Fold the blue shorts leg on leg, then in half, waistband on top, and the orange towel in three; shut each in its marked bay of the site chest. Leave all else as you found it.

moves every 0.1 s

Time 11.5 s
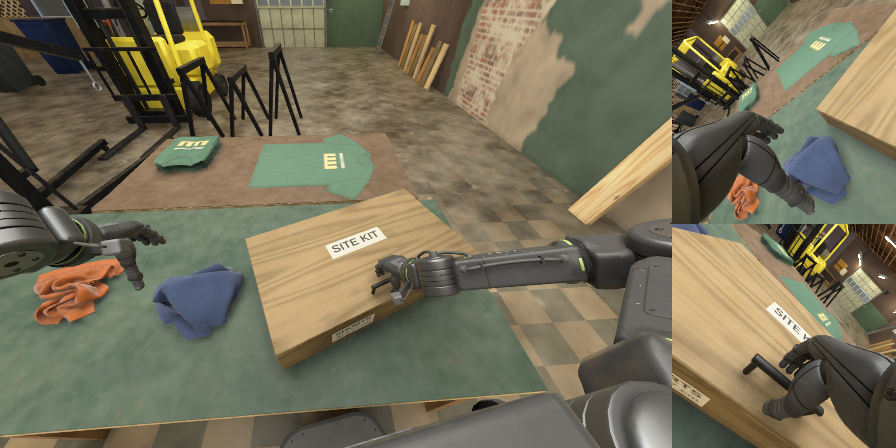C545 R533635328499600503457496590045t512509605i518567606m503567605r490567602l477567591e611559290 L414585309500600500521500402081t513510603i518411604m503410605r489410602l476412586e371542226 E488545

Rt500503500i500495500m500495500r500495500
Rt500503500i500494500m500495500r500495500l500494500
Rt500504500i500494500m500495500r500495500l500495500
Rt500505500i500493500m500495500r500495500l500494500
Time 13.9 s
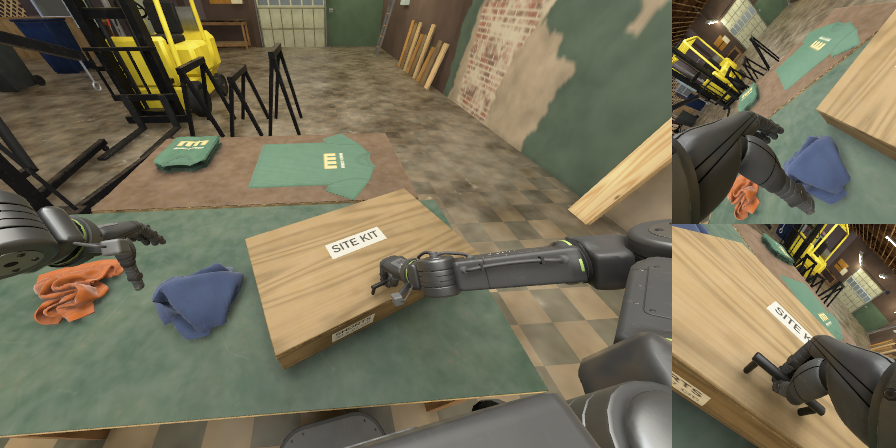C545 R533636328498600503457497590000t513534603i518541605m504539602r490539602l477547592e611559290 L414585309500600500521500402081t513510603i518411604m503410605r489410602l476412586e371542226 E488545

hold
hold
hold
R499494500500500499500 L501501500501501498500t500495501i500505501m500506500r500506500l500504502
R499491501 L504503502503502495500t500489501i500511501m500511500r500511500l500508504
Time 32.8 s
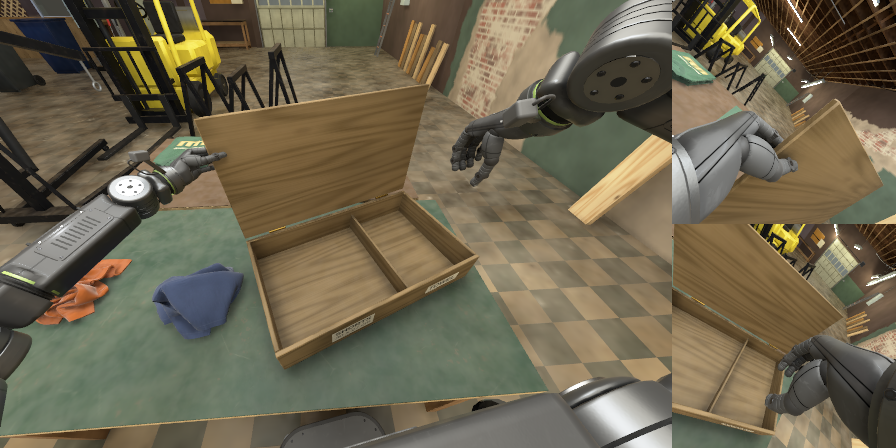C545 R556553333500600500479500598034t513516605i518562605m503562605r489563602l477565592e620534269 L428568378590500543543498410004t513470605i514454605m504453606r490453602l477453591e387575264 E488545

hold
L500501500t503480492i503510496m500504498r500503498l501502499
L500501501498500499500t500499500i501500500m501500500r500501500l499500500
L499501503497500499500t500501500i501499500m500499500r500499500l500499500
L498501505497500499500t500501500i499498500m500498500r500498500l500498500
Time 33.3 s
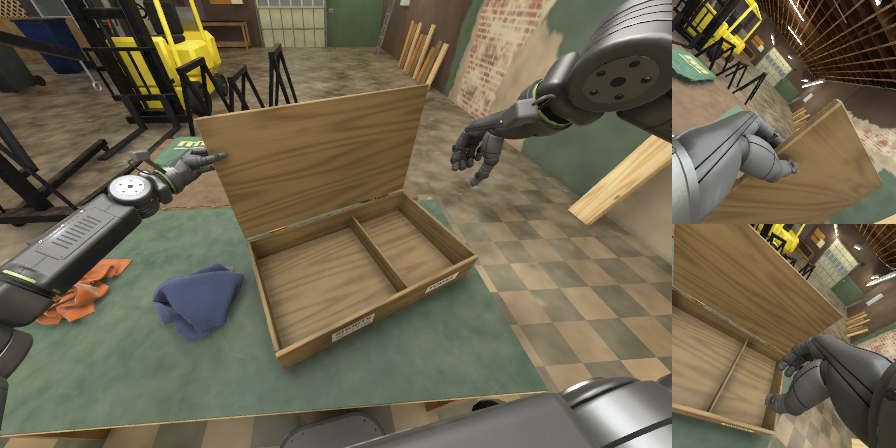C545 R556553333500600500479500598034t513516605i518562605m503562605r489563602l477565592e620534269 L427569379590500543543496410008t513473605i515453605m504452606r490452603l477452592e387575265 E488545

L497500506497500499500t500501499i500497500m500497500r500497500l500497500
L497500506497500499500t500501499i500497500m500497500r500497500l500497500
L496499506497500498500t499507499i500492500m500492500r500492500l500493500
L495499507497500498500t499508500i501491501m499491500r500491500l500492500
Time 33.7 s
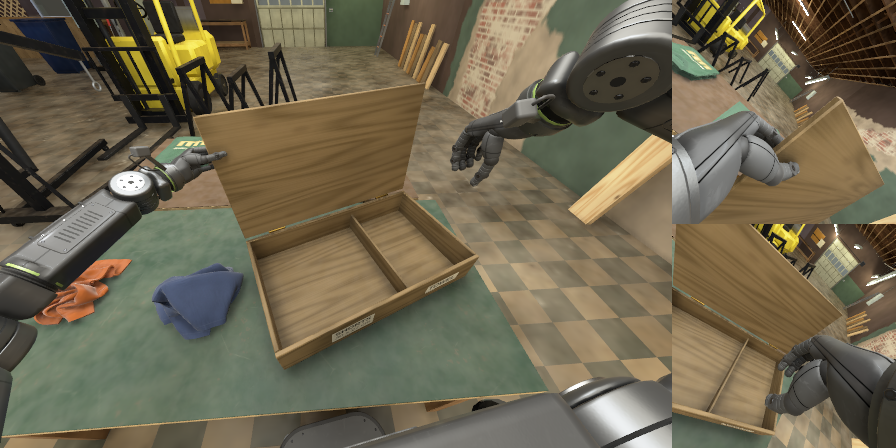C545 R556553333500600500479500598034t513516605i518562605m503562605r489563602l477565592e620534269 L426569381590500543543492410014t513475604i515449605m504448606r490448602l478448592e388573267 E488545

L495500507497500498500t499506500i501492500l500492500
L496500506497500499500t500502500i502496500l499494500
L497500505497500499500
L498500503
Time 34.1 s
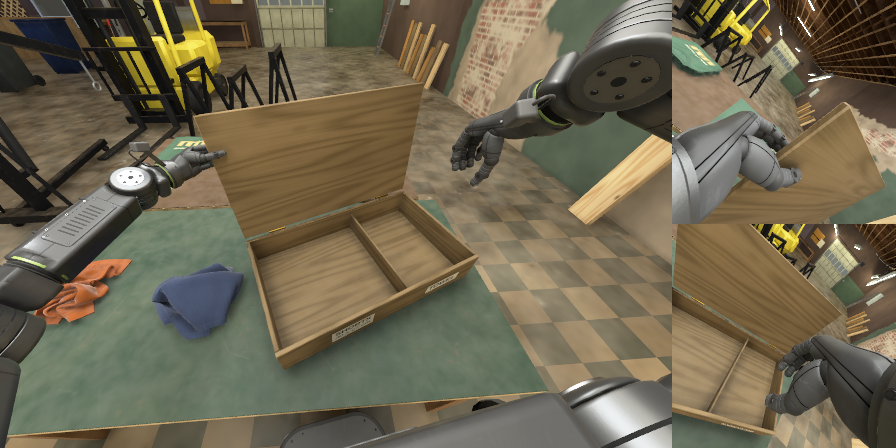C545 R556553333500600500479500598034t513516605i518562605m503562605r489563602l477565592e620534269 L425569384590500543543488410027t513481604i517441605m503441606r490441602l477440592e390572269 E488545

hold
hold
L500499499
hold
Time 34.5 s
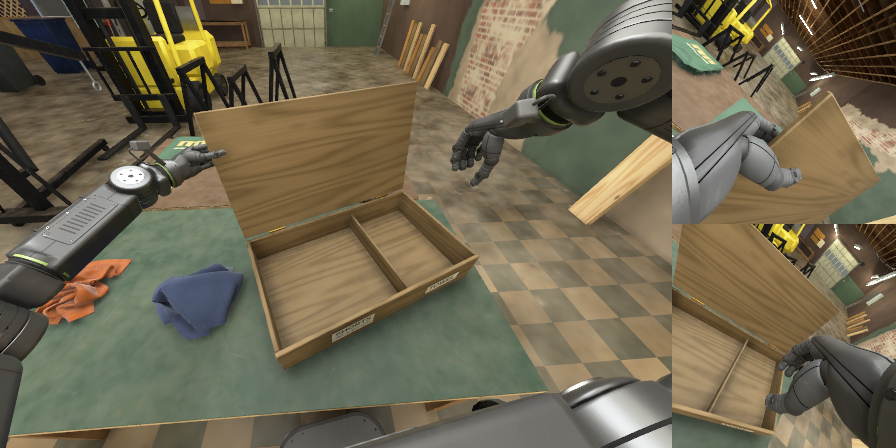C545 R556553333500600500479500598034t513516605i518562605m503562605r489563602l477565592e620534269 L425570384590500543543487410028t513481604i517440605m503440606r490440603l477439592e390572270 E488545

Lm500501499
Li501501500
hold
L500498498
Lm500501500
hold
Li500502500
hold
Li499502500m500502500
hold
Lt500506500i499495499m500495499r500494500l500494500
L500499499499500500500t500511500i500489499m500488499r500489500l500489500
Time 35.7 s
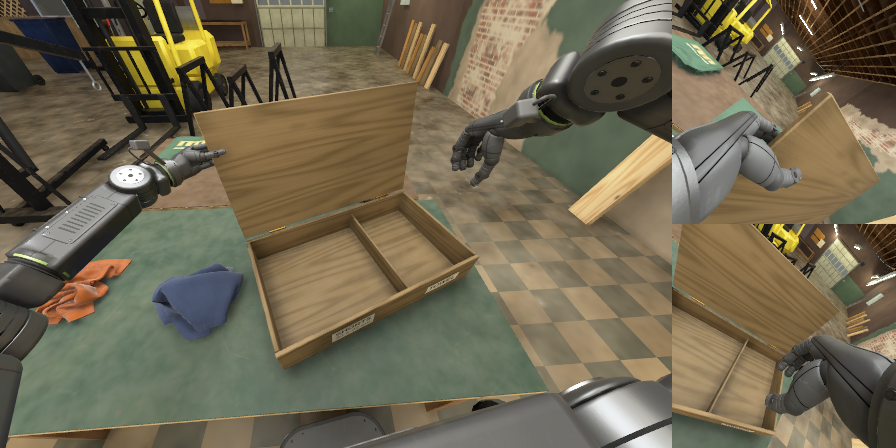C545 R556553333500600500479500598034t513516605i518562605m503562605r489563602l477565592e620534269 L425569384590500543543487410029t513481604i517440606m503440605r490439603l477438592e390572270 E488545

L499499501i500488499m500488499
L498500503498499499500t500506500i500493500m500493500
L497500505498500498500m500499500
L496500505497500498500
